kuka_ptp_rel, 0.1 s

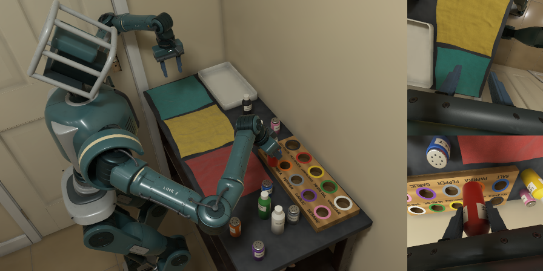R joints 68 51 -64 104 -120 78 -140, 555 -234 945, 48 8 -87, -16 99 0, 39. L joints 107 61 -86 119 -74 102 -29, 373 246 1056, 1 -1 -100, -100 -1 -1, 50. Torso joints 369. Base. Camera 89 -1001 1897, 21 69 -69, 92 -38 -11

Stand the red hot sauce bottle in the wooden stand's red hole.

R: PTP_REL {A1 0.92, A2 -3.14, A3 -0.40, A4 -4.96, A5 -0.84, A6 -0.26, A7 -0.24}
R: GRIP(35.8)
